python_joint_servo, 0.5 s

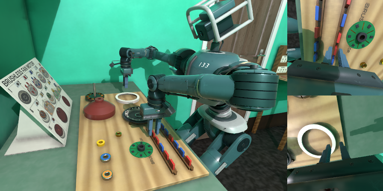R joints 98 74 -91 116 -85 95 -138, 387 -336 78, -1 1 -100, -1 -100 -1, 28. L joints 110 43 -111 121 -81 76 -16, 378 150 43, 1 0 -100, 100 0 1, 20. Torso joints 268. Base. Camera 611 671 431, -31 -87 -38, -95 31 5
right.servo_j([1.706, 1.296, -1.580, 2.022, -1.476, 1.663, -2.403])
right.gripper.move(0.028)
left.servo_j([1.920, 0.745, -1.942, 2.106, -1.418, 1.332, -0.275])
left.gripper.move(0.020)
torso.move(0.268)
base.move(0.000, 0.000, 0.000)

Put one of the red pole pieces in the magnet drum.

left.gripper.move(0.000)
